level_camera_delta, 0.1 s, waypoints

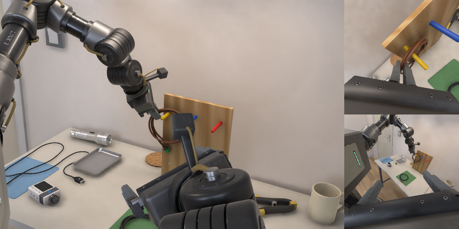R 5 340 551, -28 34 90, 85 -35 39, 110. L -24 549 1231, 42 78 47, 18 44 -88, 9. Camera 791, 2 41 91, 100 -4 0

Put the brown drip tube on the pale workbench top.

R500500500 L495490495499499499491
